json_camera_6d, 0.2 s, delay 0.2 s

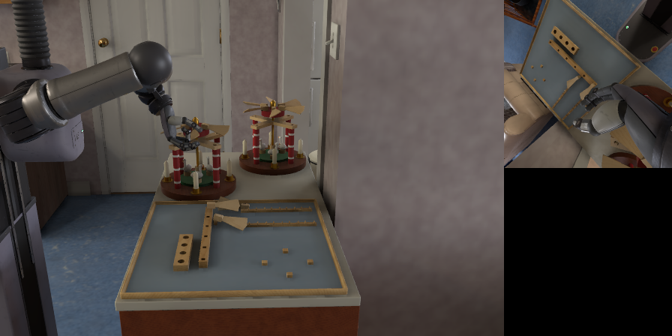R -143 -81 1320, 95 27 -17, -25 96 14, 24, tips 12 21 105, 20 57 105, 5 58 105, -8 34 55. Base. Camera 598, -1 -94 -35
{"arm": {"position": [-0.143, -0.081, 1.320], "rotation": [-0.199, 0.090, -0.976, -0.249, 0.959, 0.139], "gripper": 0.024, "thumb": [0.012, 0.021, 0.105], "index": [0.020, 0.057, 0.105], "middle": [0.005, 0.058, 0.105], "ring": [-0.008, 0.034, 0.055]}, "base": [0.000, 0.000, 0.000]}

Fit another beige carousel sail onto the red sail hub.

{"arm": {"position": [-0.127, -0.066, 1.300], "rotation": [-0.512, 0.029, -0.859, -0.550, 0.757, 0.353], "gripper": 0.024, "thumb": [0.012, 0.021, 0.105], "index": [0.020, 0.057, 0.105], "middle": [0.005, 0.058, 0.105], "ring": [-0.008, 0.034, 0.055]}, "base": [0.000, 0.000, 0.000]}
